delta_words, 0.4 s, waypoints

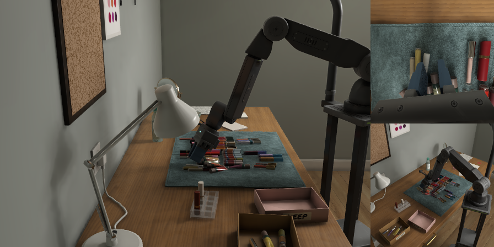R 29 516 1290, -49 85 -19, -18 12 98, 22. Camera 1247, 0 29 96, 100 1 0

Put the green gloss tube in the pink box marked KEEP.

R right 13 down 2 away 2 close 3
